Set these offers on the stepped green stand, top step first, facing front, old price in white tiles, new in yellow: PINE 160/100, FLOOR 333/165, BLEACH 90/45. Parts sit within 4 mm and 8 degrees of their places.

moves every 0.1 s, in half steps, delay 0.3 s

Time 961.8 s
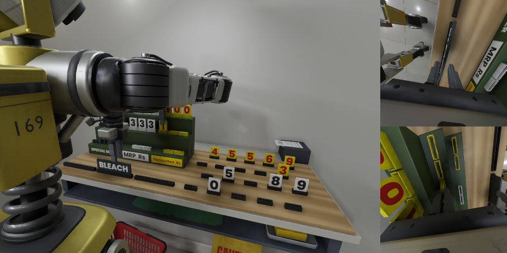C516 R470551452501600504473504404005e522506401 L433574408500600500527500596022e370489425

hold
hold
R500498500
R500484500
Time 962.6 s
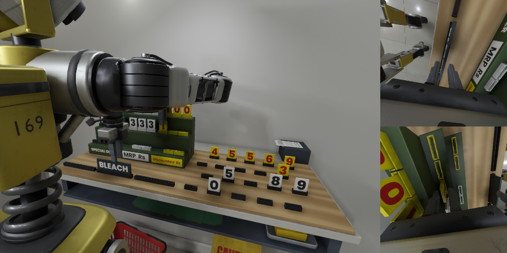C516 R470550452501600504473504404022e522506401 L433574408500600500527500596022e370489425

R584500454497500497500e564492445
R599512452497500497500
R604516455496500495500
R606516461
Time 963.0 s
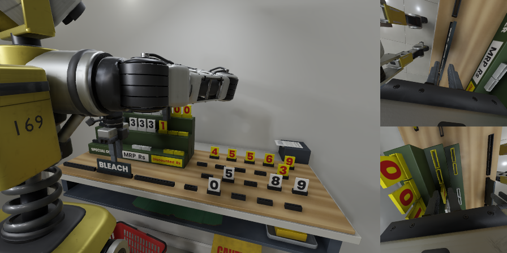C516 R477545447502600503473504404022e528503397 L433574408500600500527500596022e370489425

R606520464498500494500
R607522468
R607522474496500495500
R609522480496500495500e526496441
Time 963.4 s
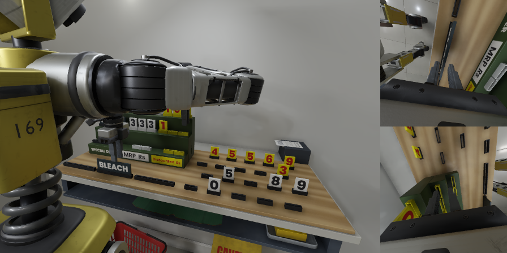C516 R499548438505600502473503404022e542504381 L433574408500600500527500596022e370489425

R610524484e521494445
R612526486499500496500e516494454
R611526488498500494500
R610524495498500494500
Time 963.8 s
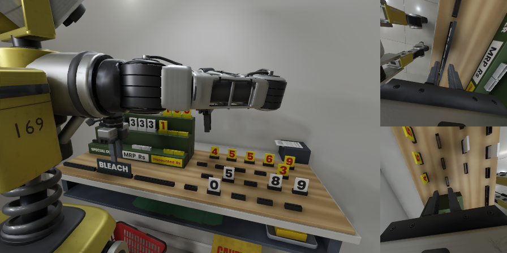C516 R523552432508600500473502404022e549505367 L433574408500600500527500596022e370489425

R609528498
R610530503499500496500
R609530507498500494500
R607532511498500494500
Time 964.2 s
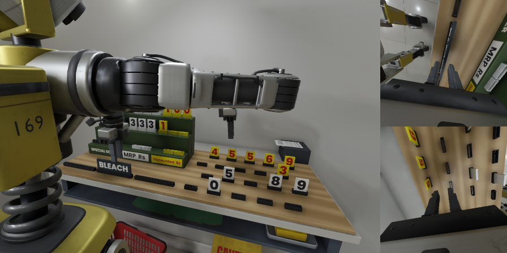C516 R547558430511599498473501404022e552504359 L433574407500600500527500596022e370489425

R604534516499500496500
R595538518499500496500
R579540519499500496500
R551534514499500496500
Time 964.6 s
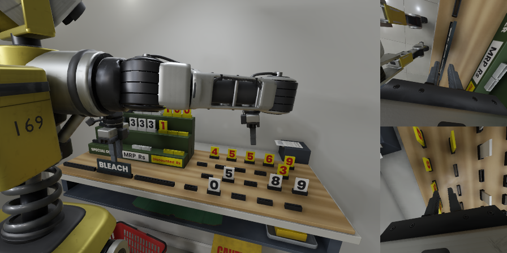C516 R571564431514599496473500404022e551506361 L433574408500600500527500596022e370489425

R525526510
R508514506
hold
hold
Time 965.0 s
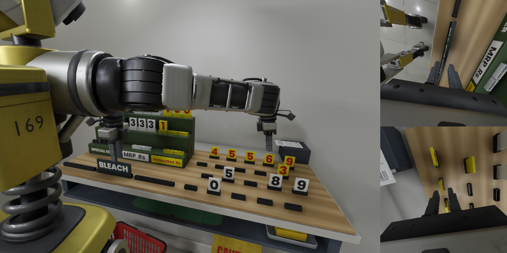C516 R588572433516599495473499404022e546510372 L433574408500600500527500596022e370489425

hold
hold
R500516500
R500532500
R500534500
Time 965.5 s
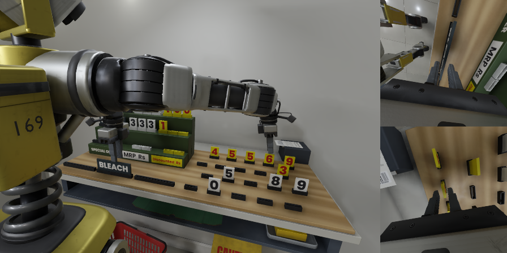C516 R589574434517599495473500404022e545511374 L433574408500600500527500596022e370489425

R500524500
R500512500
hold
hold
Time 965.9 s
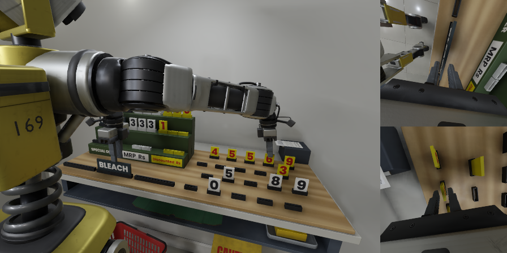C516 R589579434517598495473500404022e544513375 L433574408500600500527500596022e370489425

R498500501500500500478
hold
R500500500
hold
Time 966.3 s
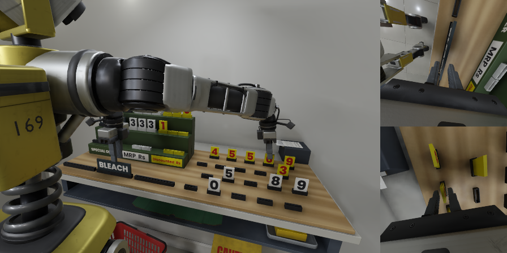C516 R589581434517599495473500404022e544514375 L433574408500600500527500596022e370489425

R500498500
R500486500
R500470500
R494444500e511470482
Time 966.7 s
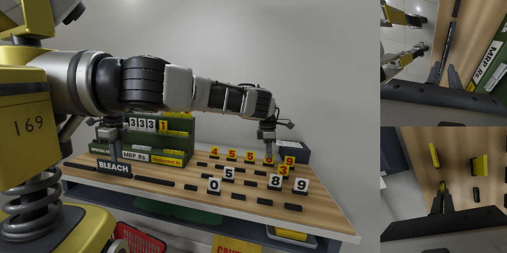C516 R589581434517599495473500404005e544514375 L433574408500600500527500596022e370489425

R483422499e518458474
R462414496e520462465
R441420496500500500500
R424432497
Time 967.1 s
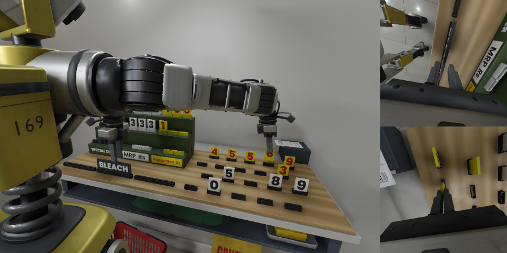C516 R588572434517598496473500404005e545510374 L433574408500600500527500596022e370489425

R412446496500500500500
R405456500
R402464503501500502500
R399472505
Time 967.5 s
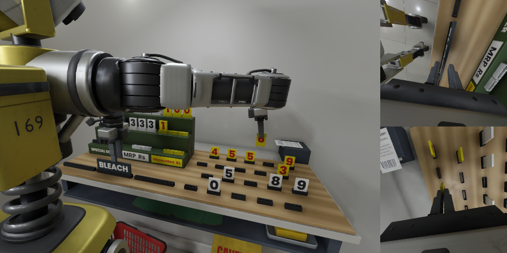C516 R574556433517598496473501404005e549504366 L433574408500600500527500596022e370489425

R396476505501500502500
R394480509
R396484511500500500500e489492533
R395486514
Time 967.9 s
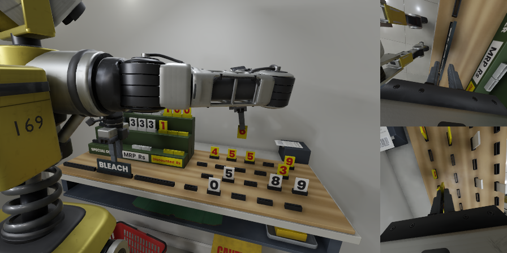C516 R553548434517598497473502404005e550503364 L433574408500600500527500596022e370489425

R397488515
R397490518503500500500
R397492518
R396494521
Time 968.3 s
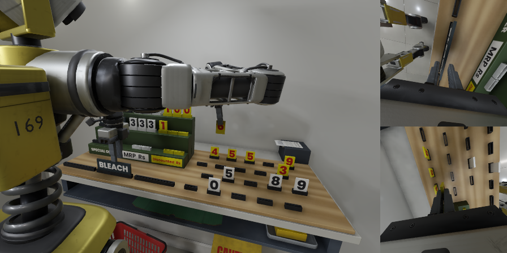C516 R530545436518598497473502404005e548502370 L433574408500600500527500596022e370489425

R396496523e459488562
R399498527e453476562 Le500498500
R402498527e449478557
R410502527503500500500e448482553
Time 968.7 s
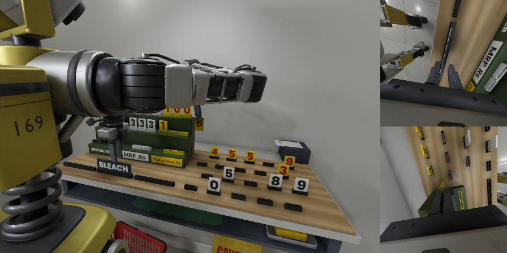C516 R508543440518598499473504404005e541502382 L433574408500600500527500596022e370489425

R423504524e450484546
R448506519e464490529
R469510510
hold
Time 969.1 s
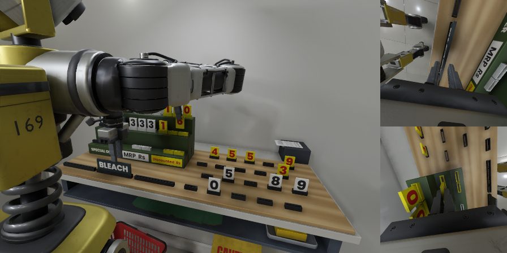C516 R488543446518598499473504404005e530498395 L433574408500600500527500596022e370489425

hold
R500500500
hold
R500502500
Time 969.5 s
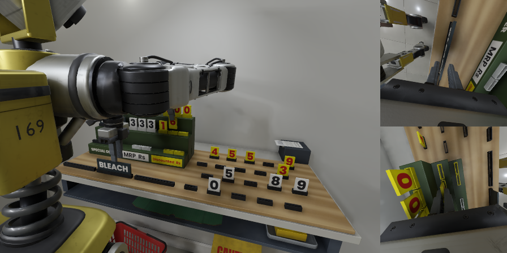C516 R482544448518598500473505404005e525497399 L433574408500600500527500596022e370489425

R500508500
R501514502
R501518502
R502522499
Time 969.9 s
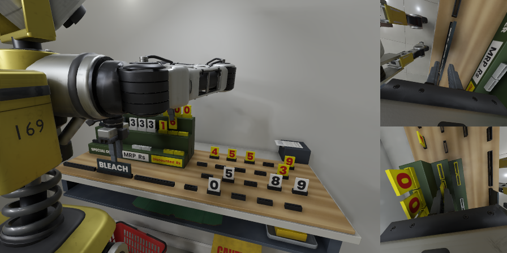C516 R482545448518598500473505404005e525497399 L433574408500600500527500596022e370489425

R500522497
R500518500
R500510500
R500504500
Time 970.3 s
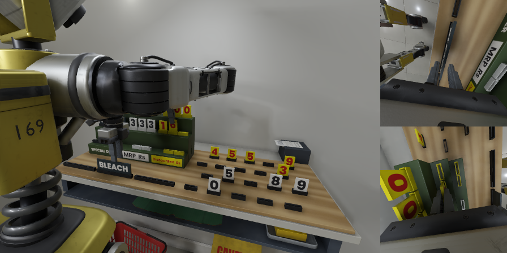C516 R482549448518598500473505404005e525499399 L433574408500600500527500596022e370489425

hold
hold
R500500500500500500517
hold
hold
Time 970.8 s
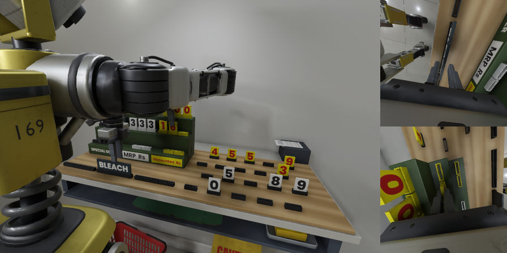C516 R482551448518598500473505404005e525500399 L433574408500600500527500596022e370489425

hold
R500492500
R500478500
R510462499
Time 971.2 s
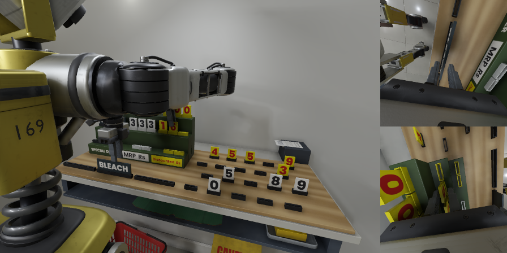C516 R482551448518598500473505404022e525500399 L433574408500600500527500596022e370489425

R527448498500500503500
R556454494
R584472491501500504500
R601492489500500506500e555498445
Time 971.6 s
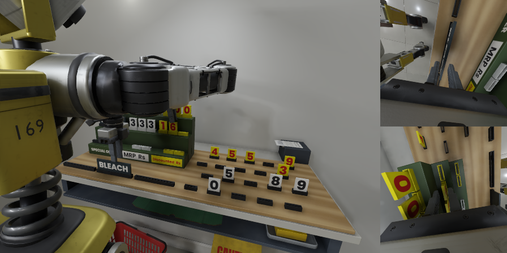C516 R483545448518598500473505404022e525498399 L433574408500600500527500596022e370489425

R607506490500500506500e553500442
R606516491500500506500
R604522489500500506500
R604528489500500506500
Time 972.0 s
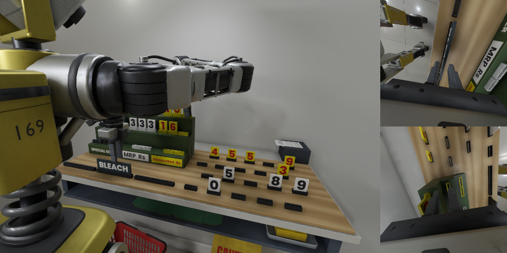C516 R502540446514599500473504404022e535496390 L433574408500600500527500596022e370489425

R603532491501500504500
R600536490501500504500
R598540492500500506500
R596544491500500506500
